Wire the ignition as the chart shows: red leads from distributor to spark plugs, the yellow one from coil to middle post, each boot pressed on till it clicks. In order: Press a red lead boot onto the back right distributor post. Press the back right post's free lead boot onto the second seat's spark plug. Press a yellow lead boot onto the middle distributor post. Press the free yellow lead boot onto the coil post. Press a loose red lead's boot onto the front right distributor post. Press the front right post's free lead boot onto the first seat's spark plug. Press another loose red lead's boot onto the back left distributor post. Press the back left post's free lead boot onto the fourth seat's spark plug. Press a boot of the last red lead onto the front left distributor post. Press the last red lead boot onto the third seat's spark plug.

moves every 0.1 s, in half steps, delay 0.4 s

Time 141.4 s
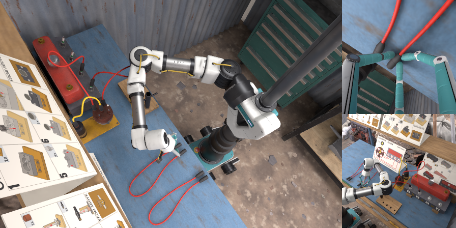C565 R543801334537592515439512578014t500484699i508507697m489508698e497725409

R492400501511510519500t500523492i485481491m510482494e502430489
R486382503514514527500m510481493e507408483
R482380504518518532500t500524491
R477388506518520534500t500528489i481479488m515479491
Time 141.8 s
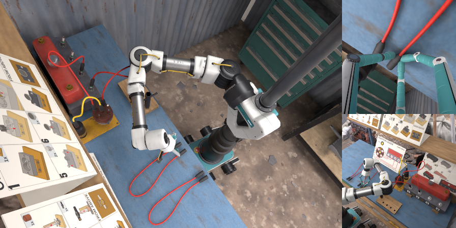C565 R543801334537592515439512578009t500485698i505507696m495508696e497725409

R473398507517522536500t500527489i484480489m512481492
R471406508516522539500t500530487i480478486m516478490
R471410508516520539500t500526490i486481490m509481494e526410478
R471412508514520540500e537392485
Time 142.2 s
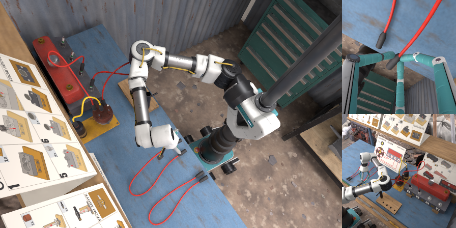C565 R540783335526595519444498583009t500484699i505506696m494507696e498711407

R468414507514520540500m508481494e550376487
R467418507513522542500t501527489i487480490e556378491
R465422510511522543500e563384493
R462428511509520544500t501528489m507481494e563398497
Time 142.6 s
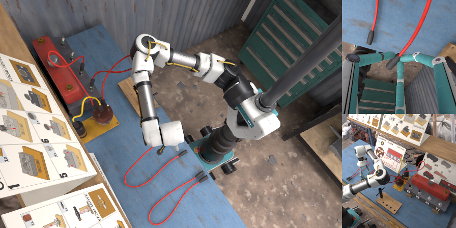C565 R534767337508596526457480588009t500484699i504506696m494507696e501697403

R457436511506520542500e568402500
R450446513504520543500e564416501
R444458515503518544500t501529488i487480490m506481495e552436503
R436468518501518544500
